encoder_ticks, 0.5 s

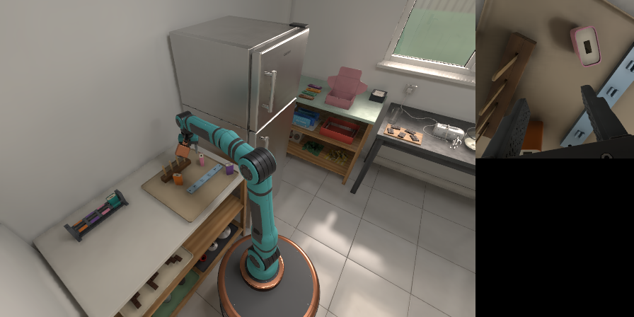R joints -4 5 96 0 80 -143, 702 46 949, 0 1 -100, -54 -84 -1, 57. Base. Camera -299 444 1835, 59 -45 -67, -60 -80 0
2003,2100,3137,2054,2953,419,57,0,0,2048

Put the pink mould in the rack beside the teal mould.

2065,2102,3152,2046,2939,290,57,0,0,2048
